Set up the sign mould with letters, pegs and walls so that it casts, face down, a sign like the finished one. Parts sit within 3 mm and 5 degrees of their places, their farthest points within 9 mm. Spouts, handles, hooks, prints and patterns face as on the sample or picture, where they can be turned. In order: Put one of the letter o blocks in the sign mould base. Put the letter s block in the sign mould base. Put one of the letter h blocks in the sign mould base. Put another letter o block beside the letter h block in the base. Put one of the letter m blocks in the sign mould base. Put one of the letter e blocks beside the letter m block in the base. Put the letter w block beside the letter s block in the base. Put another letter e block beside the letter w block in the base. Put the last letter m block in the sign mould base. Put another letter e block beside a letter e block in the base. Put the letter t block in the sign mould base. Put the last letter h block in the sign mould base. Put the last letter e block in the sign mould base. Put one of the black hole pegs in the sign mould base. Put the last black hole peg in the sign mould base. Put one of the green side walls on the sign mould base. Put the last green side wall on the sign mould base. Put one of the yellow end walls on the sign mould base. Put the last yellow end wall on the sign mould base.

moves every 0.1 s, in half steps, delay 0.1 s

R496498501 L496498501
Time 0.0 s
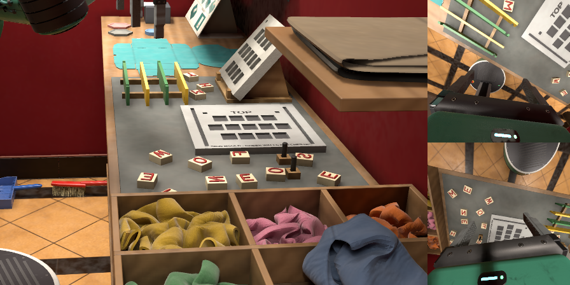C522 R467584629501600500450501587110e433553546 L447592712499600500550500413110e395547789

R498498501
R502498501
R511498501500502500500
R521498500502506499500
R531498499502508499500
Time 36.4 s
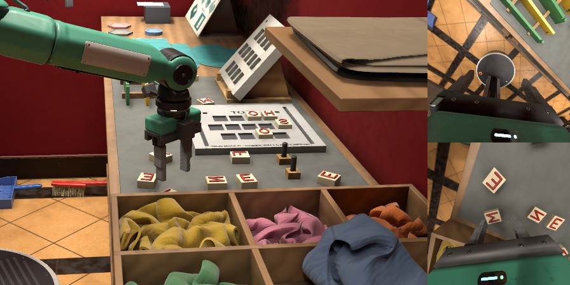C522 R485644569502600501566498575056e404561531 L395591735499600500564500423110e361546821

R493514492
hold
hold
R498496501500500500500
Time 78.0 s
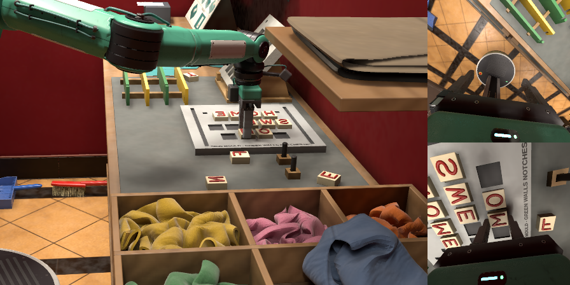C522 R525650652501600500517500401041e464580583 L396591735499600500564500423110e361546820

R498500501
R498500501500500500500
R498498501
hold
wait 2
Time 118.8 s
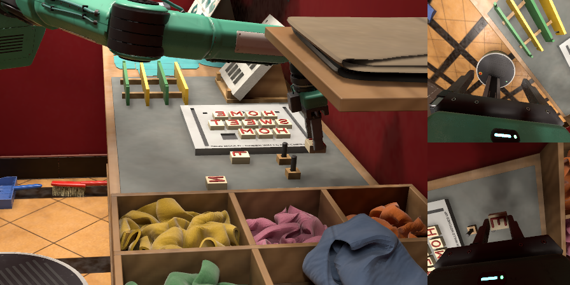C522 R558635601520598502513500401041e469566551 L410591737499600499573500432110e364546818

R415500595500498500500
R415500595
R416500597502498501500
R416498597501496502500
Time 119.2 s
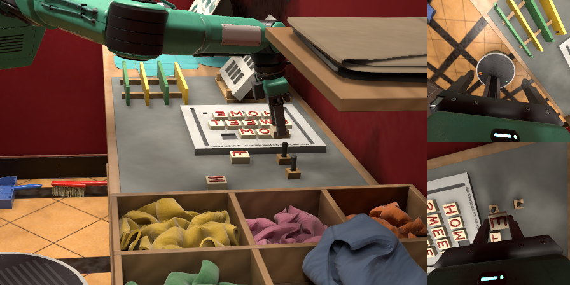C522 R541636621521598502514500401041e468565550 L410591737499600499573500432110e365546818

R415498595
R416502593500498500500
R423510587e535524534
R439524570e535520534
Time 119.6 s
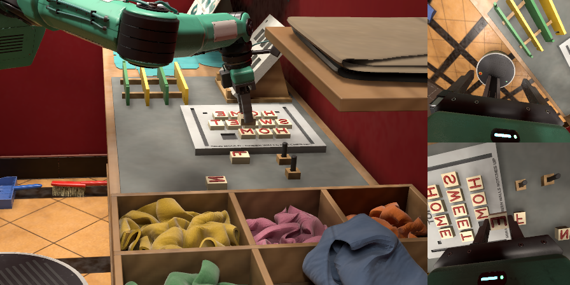C522 R523636642520598503516500401041e473569554 L410591738499600499573500432110e365546817

R458536548e528520532
R476536526e516520518
R490528507501498502500
R498512499
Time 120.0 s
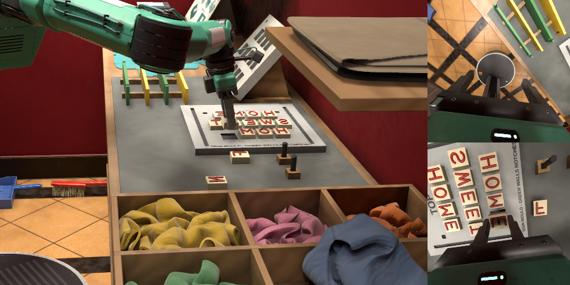C522 R516643651520598503516500401041e478573560 L411591738499600499573500432110e365546817

hold
hold
R498498501
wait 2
R496500499
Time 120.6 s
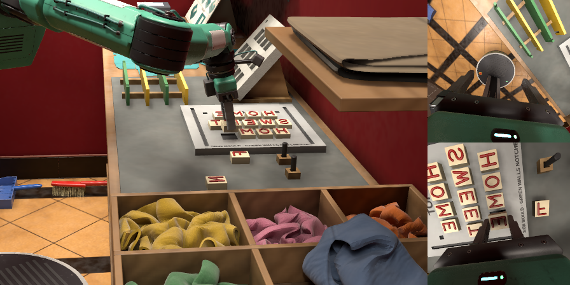C522 R516645650520598503517500401041e478574560 L410591737499600499573500432110e365546817

hold
hold
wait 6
R501508502
R501516502502502499500
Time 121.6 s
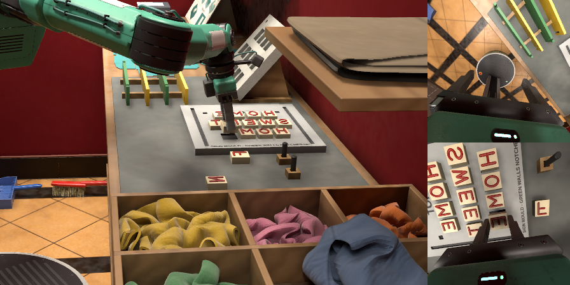C522 R516645650520598503517500401041e478574560 L410591737499600499573500432110e365546817

R499518502
R498514501
R498512501
R498510501
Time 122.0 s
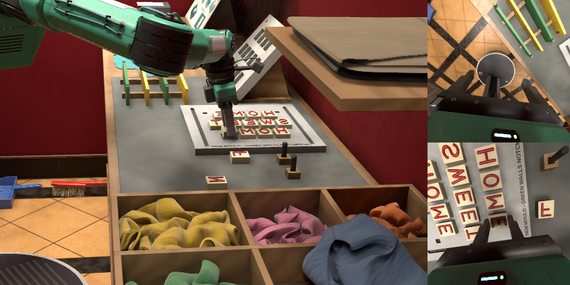C522 R516649650520598504516501401041e478575561 L410591737499600499573500432110e365546817

hold
hold
hold
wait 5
R496498501500500500515
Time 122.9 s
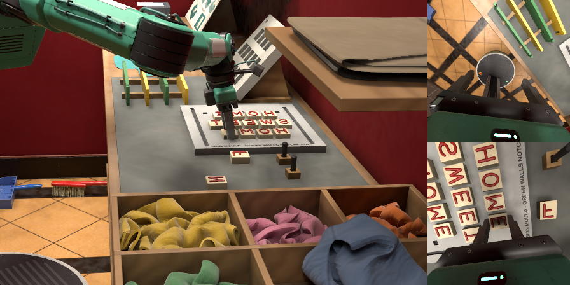C522 R516651651520598504516501401041e479575561 L410591737499600499573500432110e365546817

hold
hold
hold
R498484499
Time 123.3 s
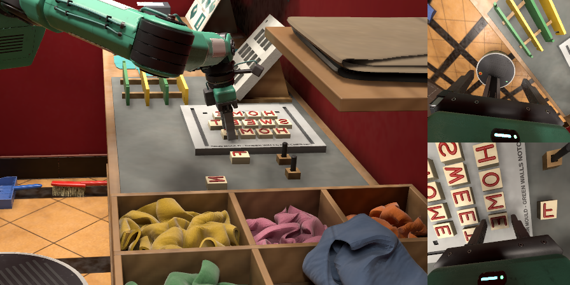C522 R516651651520598504516501401056e479575561 L410591737499600499573500432110e365546817

R499460498
R508444485498500501500
R523442464499500502500
R543454440498500507478
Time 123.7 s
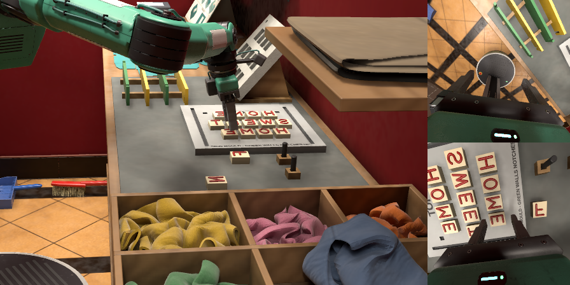C522 R517643648519598503516500401056e478573559 L410591738499600499573500432110e365546817

R559472416499500511500
R568488403499500511500
R571496398497500511500
R573496398497500511500
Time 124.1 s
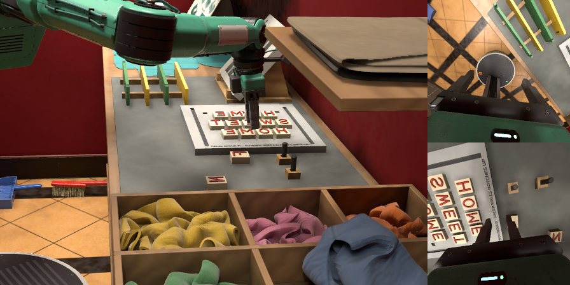C522 R533638627510599502516500401034e471567553 L410591737499600499573500432110e365546817

R571496400497500511500
R567500406496500509500
R556504419498500509500
R539508441
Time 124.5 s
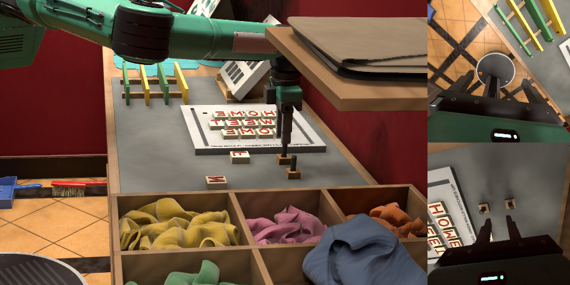C522 R546638609503600501516500401034e471567552 L410591737499600499573500432110e365546818

R518512470499500502500
R504512491
R500506500
R498500501
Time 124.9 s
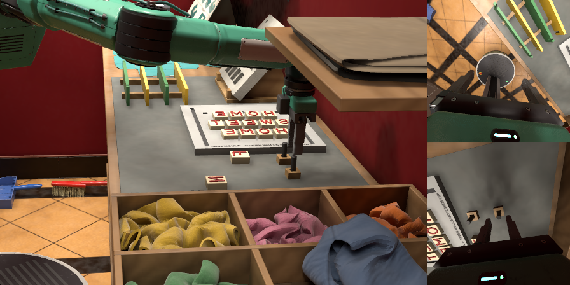C522 R550641603500600501516501401034e472568553 L410591737499600499573500432110e364546818

hold
hold
hold
R498514501
R498530501
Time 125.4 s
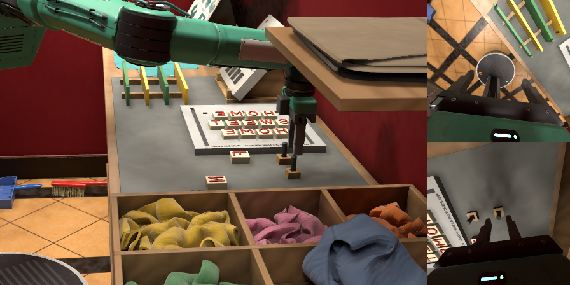C522 R550641603501600500516500401034e472568553 L410591737499600499573500432110e365546818

R498536501
R498532499500500500466
R496518501
R496504501
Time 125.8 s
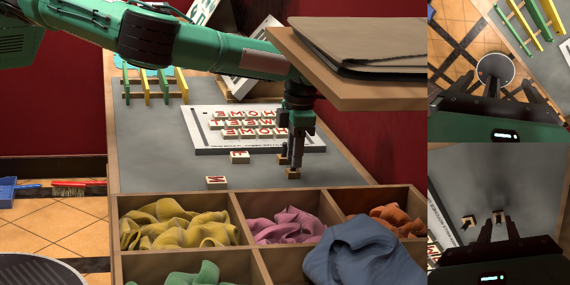C522 R550649603500600500516500401020e473570554 L411591737499600499573500432110e365546818

hold
R498494501
R498474501
R496452501
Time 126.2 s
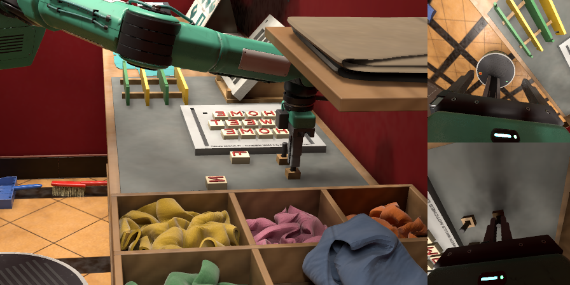C522 R550649603500600500516500401011e473570555 L410591737499600499573500432110e365546818

R491436511
R482434524
R469446551
R456462577
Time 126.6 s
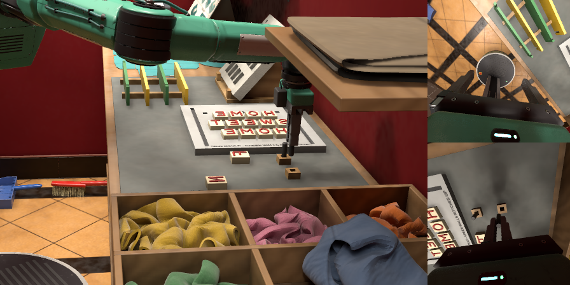C522 R548636607501600500516500401011e472568553 L410591737499600499573500432110e364546818

R447480597
R439492607
R435498608e532516530
R435498608e533516536
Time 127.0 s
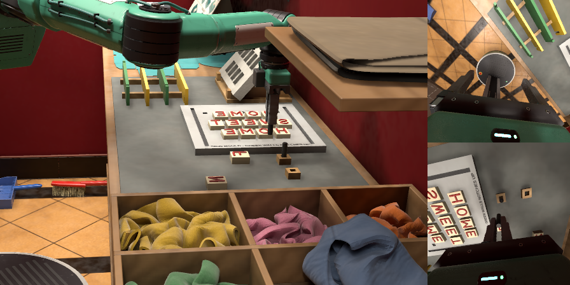C522 R537633628501600500516500401011e474570556 L410591738499600499573500432110e365546818

R436496610
R437500608
R438500609
R437500608
